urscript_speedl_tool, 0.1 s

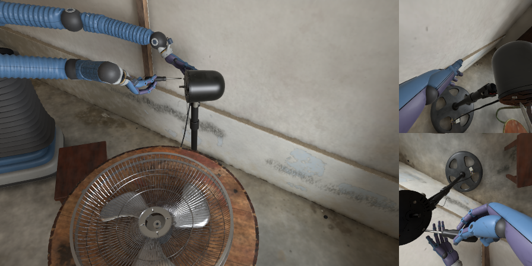R -174 773 1052, 71 11 69, -12 99 -3, 16, tips 15 27 144, 24 55 142, 6 61 143, -9 36 58. L -55 852 1152, 15 49 -86, -80 -45 -40, 5, tips 62 -120 84, 26 -137 132, -5 -143 138, -21 -132 135. Camera 1616, 3 73 68, 100 -5 0

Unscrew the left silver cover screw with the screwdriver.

speedl(in_tool([-0.002, 0.010, 0.006, 0.40, -0.11, 0.58]), a=5) # right
rq_move(253) # right
set_thumb([0.000, 0.000, 0.000]) # right
set_index([0.000, 0.000, 0.000]) # right
set_middle([0.000, 0.000, 0.000]) # right
set_ring([0.000, 0.000, 0.000]) # right
speedl(in_tool([-0.004, -0.004, -0.010, 0.00, 0.00, 0.00]), a=5) # left
rq_move(244) # left
set_thumb([0.000, 0.000, 0.000]) # left
set_index([0.000, 0.000, 0.000]) # left
set_middle([0.000, 0.000, 0.000]) # left
set_ring([0.000, 0.000, 0.000]) # left
